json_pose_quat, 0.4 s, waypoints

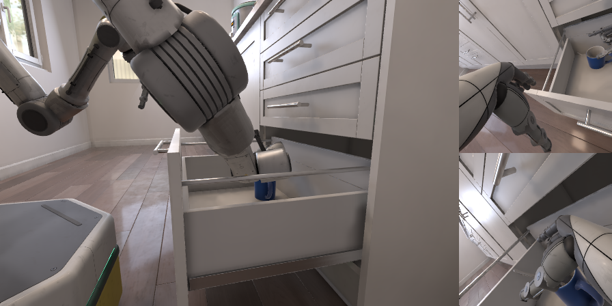R 679 -312 175, 47 86 -21, 88 -44 19, 67, tips 9 -6 133, 16 107 136, 6 47 80, -11 43 71. L 484 -48 339, 0 0 -100, -100 0 0, 104, tips 9 10 133, 25 -112 135, 7 -113 135, -11 -113 131. Camera -10 -636 308, 83 53 -18, 54 -84 -2
{"right": {"position": [0.679, -0.312, 0.175], "rotation": [0.266, -0.630, -0.458, -0.568], "gripper": 0.067, "thumb": [0.009, -0.006, 0.133], "index": [0.016, 0.107, 0.136], "middle": [0.006, 0.047, 0.080], "ring": [-0.011, 0.043, 0.071]}, "left": {"position": [0.484, -0.048, 0.339], "rotation": [0.000, 0.707, -0.707, -0.001], "gripper": 0.104, "thumb": [0.009, 0.010, 0.133], "index": [0.025, -0.112, 0.135], "middle": [0.007, -0.113, 0.135], "ring": [-0.011, -0.113, 0.131]}}

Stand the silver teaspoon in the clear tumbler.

{"right": {"position": [0.647, -0.297, 0.189], "rotation": [0.276, -0.590, -0.566, -0.506], "gripper": 0.045, "thumb": [0.012, 0.010, 0.134], "index": [0.016, 0.091, 0.136]}, "left": {"position": [0.484, -0.048, 0.340]}}
